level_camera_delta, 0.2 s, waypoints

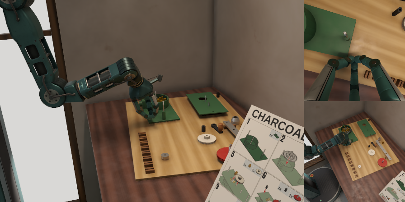R -29 502 1131, 30 95 7, -6 9 -99, 0, tips 0 -8 153, 7 4 152, -7 4 154. Base. Camera 562, -2 37 93, 100 5 0

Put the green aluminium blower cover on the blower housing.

R498504483505531509500t500504498i497498498m506497497 B500500500
